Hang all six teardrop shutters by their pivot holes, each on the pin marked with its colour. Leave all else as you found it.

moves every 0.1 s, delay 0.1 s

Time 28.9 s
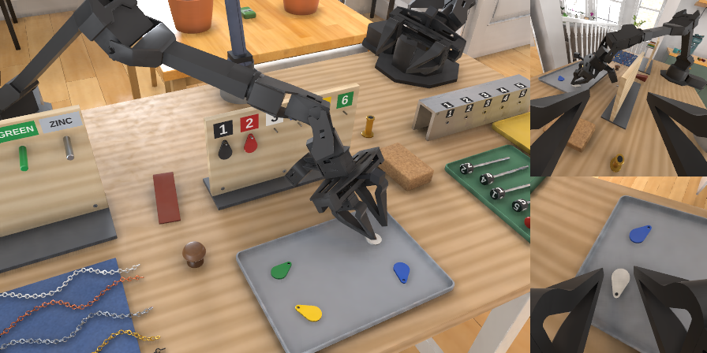C541 R542634375545581462435501424035 L555592439429528436431485570066

R502501501
hold
R503496501
hold
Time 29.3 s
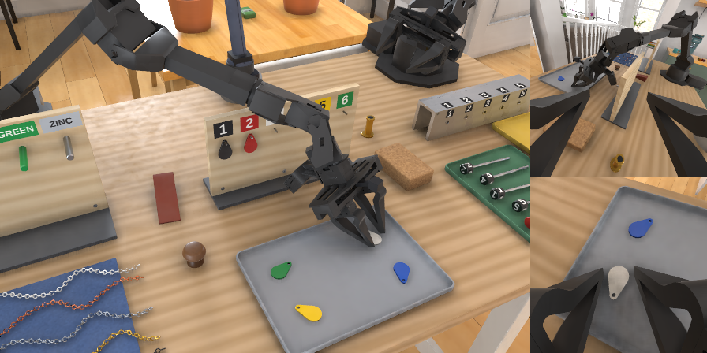C541 R542637374544581462435500424035 L555592439429528436431485570066

R503495501500500498495
hold
hold
R502495500499500499495
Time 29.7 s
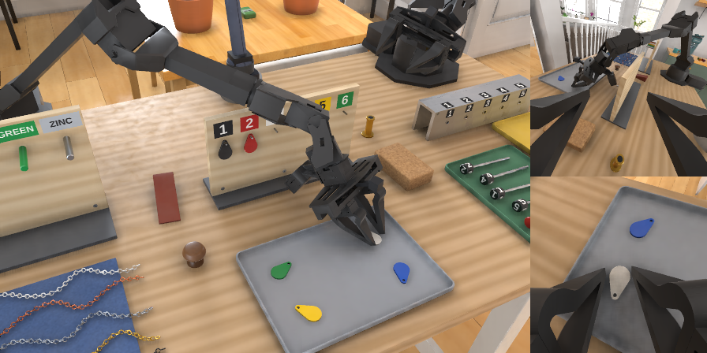C541 R542637375545581462435500424030 L555592439429528436431485570066

hold
R502495500499500499495
hold
hold
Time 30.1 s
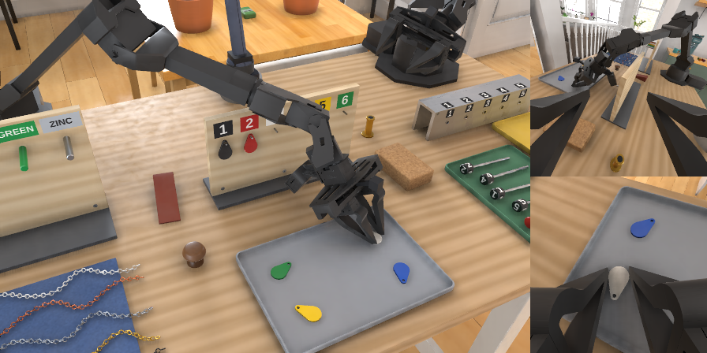C541 R542637375545581461435500424023 L555592439429528436431485570066

hold
R501495500500500499495
hold
hold
